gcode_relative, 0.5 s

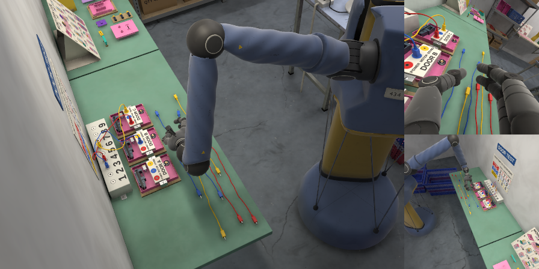R 196 -886 116, -80 -39 -45, -56 74 36, 21, tips 0 -22 177, 15 21 178, -15 21 178. Base. Camera 1211 -521 1375, -61 -15 -78, -14 99 -8

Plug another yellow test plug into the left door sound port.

G91 G1 X-8.3 Y18.7 Z-61.8 A0.8 B3.5 C2.9 S20.3
